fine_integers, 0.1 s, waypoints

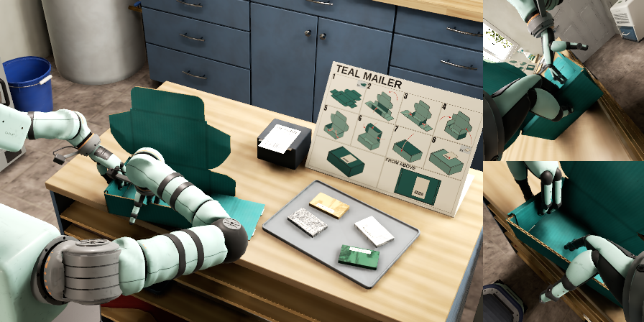R 453 -28 31, -34 17 -92, 94 14 -32, 81, tips 13 -13 102, 18 91 103, 5 98 100. L 498 81 46, 3 -15 -99, -15 98 -15, 4, tips 13 -31 103, 16 -47 104, 3 -48 103. Base. Camera -513 -867 1178, 68 39 -62, 48 -88 -2
45257,-2783,3114,-18338,-20578,1448,8060,1264,-1269,10214,1795,9146,10314,495,9807,10046,49846,8105,4612,-2406,31071,-2401,389,1294,-3095,10330,1583,-4699,10423,350,-4790,10319,0,0,0

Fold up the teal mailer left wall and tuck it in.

45176,-2829,2099,-18139,-20362,1737,8060,1284,-1146,10244,1784,9060,10309,263,11678,9422,49828,8117,4433,-2255,31242,-1549,0,1604,-5525,9189,1669,-2861,9502,369,-4355,10133,27,-8,-1
